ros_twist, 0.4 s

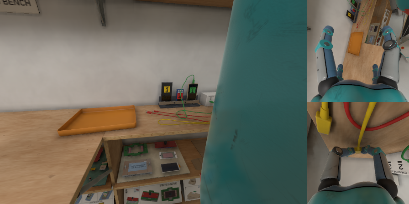R 19 -751 29, -31 -60 -74, 38 -79 48, 101, tips 0 -16 122, 17 0 122, 0 98 106, -99 0 106. L 343 40 443, 6 -83 -55, -100 -2 -9, 126, tips 0 73 123, 73 0 123, 0 -73 123, -73 0 123. Base. Head -57 20. Camera 126 -79 281, 51 -79 -34, -84 -54 0

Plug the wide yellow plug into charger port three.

right_twist: {linear: {x: 0.004, y: -0.035, z: 0.058}, angular: {x: 0.11, y: -0.03, z: 0.56}}
right_gripper: {position: 0.085}
right_thumb: {thumb_x: 0.000, thumb_y: 0.000, thumb_z: 0.000}
right_index: {index_x: 0.000, index_y: 0.000, index_z: 0.000}
right_middle: {middle_x: 0.000, middle_y: 0.000, middle_z: 0.000}
right_ring: {ring_x: 0.000, ring_y: 0.000, ring_z: 0.000}
left_twist: {linear: {x: 0.000, y: 0.000, z: 0.000}, angular: {x: 0.00, y: 0.00, z: 0.00}}
left_gripper: {position: 0.126}
left_thumb: {thumb_x: 0.000, thumb_y: 0.000, thumb_z: 0.000}
left_index: {index_x: 0.000, index_y: 0.000, index_z: 0.000}
left_middle: {middle_x: 0.000, middle_y: 0.000, middle_z: 0.000}
left_ring: {ring_x: 0.000, ring_y: 0.000, ring_z: 0.000}
cmd_vel: {linear: {x: 0.000, y: 0.000}, angular: {z: 0.000}}
head: {pan: 0.00, tilt: 0.00}
